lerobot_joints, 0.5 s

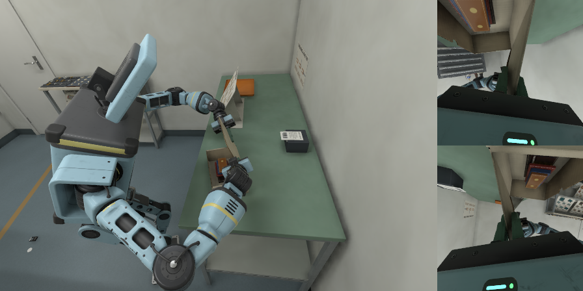R joints 95 51 -72 104 -63 40 -68, 541 -93 175, 19 88 -44, -94 3 -35, 9. L joints 98 45 -75 99 -60 41 -72, 546 53 174, 12 -89 -43, 94 -4 35, 11. Torso joints 400. Base. Camera 397 -709 802, 9 76 -64, 98 -19 -8
{"right_j1.pos": 95.3, "right_j2.pos": 51.2, "right_j3.pos": -72.1, "right_j4.pos": 104.2, "right_j5.pos": -63.3, "right_j6.pos": 39.8, "right_j7.pos": -68.1, "right_grip.pos": 8, "left_j1.pos": 97.9, "left_j2.pos": 44.6, "left_j3.pos": -75.0, "left_j4.pos": 99.3, "left_j5.pos": -60.3, "left_j6.pos": 40.9, "left_j7.pos": -71.8, "left_grip.pos": 10, "t1.pos": 400.4, "forward.pos": 0.0, "left.pos": 0.0, "turn_left.pos": 0.0}

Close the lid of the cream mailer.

{"right_j1.pos": 91.3, "right_j2.pos": 55.5, "right_j3.pos": -73.5, "right_j4.pos": 113.2, "right_j5.pos": -73.9, "right_j6.pos": 27.8, "right_j7.pos": -71.6, "right_grip.pos": 0, "left_j1.pos": 94.4, "left_j2.pos": 48.8, "left_j3.pos": -76.0, "left_j4.pos": 108.5, "left_j5.pos": -69.4, "left_j6.pos": 30.1, "left_j7.pos": -76.1, "left_grip.pos": 5, "t1.pos": 400.1, "forward.pos": 0.1, "left.pos": 0.2, "turn_left.pos": 0.0}
